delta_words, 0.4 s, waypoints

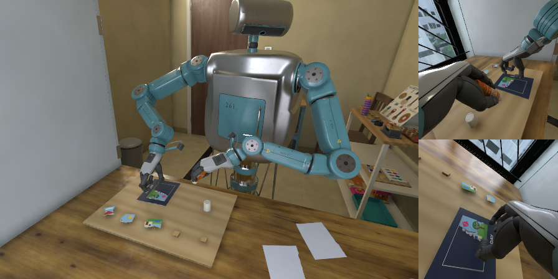R -198 506 694, 10 99 -8, -52 -2 -86, 23, tips 16 20 107, 16 74 108, 6 43 74. L -25 432 671, -46 83 32, 77 19 61, 16, tips 15 -30 124, 23 -60 126, 6 -61 125. Base. Camera 1299, 1 39 92, 100 -3 0

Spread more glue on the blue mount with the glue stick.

R right 6 up 9 away 26 tipnear 10 cw 25 tipright 11t500500500i500500500m500500501 L left 44 down 7 away 24 tipnear 13 cw 24 tipright 4 close 15t502477492i498512496m500510495 B500500500
